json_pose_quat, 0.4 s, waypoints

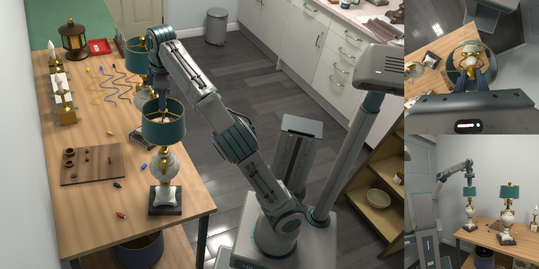R -43 -447 519, 0 0 -100, 94 35 0, 22. Base. Camera 798 -110 1204, -72 -17 -67, -28 96 5
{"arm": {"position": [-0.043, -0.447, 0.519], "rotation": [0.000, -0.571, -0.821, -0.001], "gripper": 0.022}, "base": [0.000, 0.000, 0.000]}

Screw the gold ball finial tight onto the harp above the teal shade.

{"arm": {"position": [-0.043, -0.447, 0.518], "gripper": 0.033}}
